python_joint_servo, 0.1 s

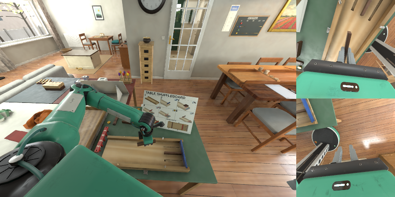R joints 63 79 -51 135 95 -102 31, 385 -357 341, 0 1 -100, 40 -92 0, 24. L joints 75 47 -102 130 -113 80 34, 389 173 134, -1 1 -100, -79 -61 0, 9. Torso joints 739. Base. Head 26 40. Camera 131 36 740, 69 33 -65, 43 -90 0
right.servo_j([1.108, 1.388, -0.899, 2.357, 1.666, -1.774, 0.545])
right.gripper.move(0.024)
left.servo_j([1.306, 0.825, -1.784, 2.268, -1.970, 1.398, 0.585])
left.gripper.move(0.009)
torso.move(0.739)
base.move(0.000, 0.000, 0.000)
head.move(0.449, 0.701)

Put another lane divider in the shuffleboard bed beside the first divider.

right.servo_j([1.108, 1.389, -0.898, 2.358, 1.667, -1.773, 0.545])
left.servo_j([1.305, 0.669, -1.793, 2.219, -1.972, 1.405, 0.622])
left.gripper.move(0.000)
head.move(0.447, 0.701)
